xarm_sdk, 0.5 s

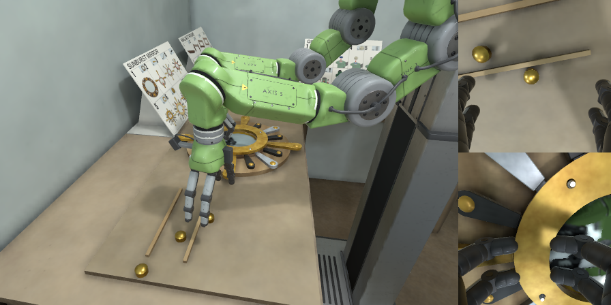R 485 -36 845, -5 1 -100, -100 0 5, 29, tips 18 -22 129, 18 22 129, -18 23 130, -18 -23 129. L 416 314 893, 0 0 -100, -21 -98 0, 126, tips 18 75 147, 18 -73 147, -18 -73 147, -18 73 147. Base. Camera 290 786 1304, 15 -84 -52, -98 -18 0
right.set_servo_cartesian([485.2, -36.1, 844.5, 177.4, 0.7, -89.8])
right.set_gripper_position(193)
right.move_thumb(18.2, -22.3, 129.5)
right.move_index(18.4, 22.3, 129.5)
right.move_middle(-18.4, 23.3, 129.8)
right.move_ring(-18.4, -23.1, 129.0)
left.set_servo_cartesian([415.8, 314.3, 892.7, 179.8, 0.2, -12.2])
left.set_gripper_position(850)
left.move_thumb(18.0, 74.6, 146.7)
left.move_index(18.4, -73.3, 147.2)
left.move_middle(-18.4, -73.0, 146.8)
left.move_ring(-18.4, 73.1, 146.9)
base.move(0.0, 0.0, 0.0)

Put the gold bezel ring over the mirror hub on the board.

right.set_servo_cartesian([485.4, -36.4, 844.0, 177.3, 0.7, -89.3])
right.set_gripper_position(210)
right.move_thumb(18.3, -24.2, 129.5)
right.move_index(18.4, 23.9, 129.6)
right.move_middle(-18.4, 24.8, 130.0)
right.move_ring(-18.4, -24.6, 129.1)
left.set_servo_cartesian([420.4, 318.2, 886.1, 179.9, 0.3, -22.3])
left.set_gripper_position(707)
left.move_thumb(18.0, 59.2, 146.4)
left.move_index(18.4, -60.3, 146.9)
left.move_middle(-18.4, -58.5, 146.5)
left.move_ring(-18.4, 59.2, 146.6)
base.move(0.1, -0.1, 0.0)
